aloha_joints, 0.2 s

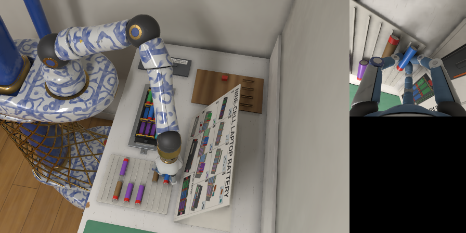R joints -4 60 -45 99 57 46 -69, 482 -232 22, 1 -1 -100, 100 0 1, 15, tips 0 -19 147, 10 10 144, -10 9 144. Torso joints 572. Base. Camera 566 -728 1213, -8 53 -85, 99 17 2
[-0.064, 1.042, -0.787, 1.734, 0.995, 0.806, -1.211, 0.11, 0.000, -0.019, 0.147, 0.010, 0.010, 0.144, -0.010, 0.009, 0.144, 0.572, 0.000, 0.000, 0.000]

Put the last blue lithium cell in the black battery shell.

[-0.072, 1.026, -0.796, 1.742, 0.983, 0.814, -1.204, 0.00, 0.000, -0.009, 0.142, 0.006, 0.003, 0.141, -0.006, 0.004, 0.141, 0.572, 0.000, 0.000, 0.000]
